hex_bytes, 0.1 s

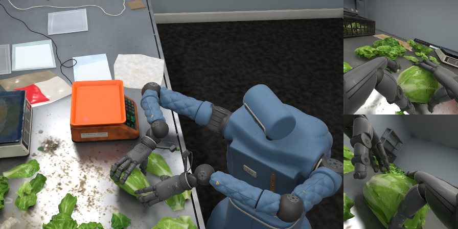R -95 1325 1208, -28 87 -41, -56 -50 -66, 96, tips 17 -31 111, 30 119 116, 6 117 118, -20 125 108. L -20 1295 1146, -55 63 55, 69 -2 72, 96, tips 17 13 122, 29 -104 124, 6 -107 124, -18 -107 121. Camera 1382, 3 64 77, 100 -4 0

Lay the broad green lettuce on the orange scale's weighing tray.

8018008008008008000008008008008008008008008008008008008007E67D68877BD7617F8000800800800800800800800800800800800800
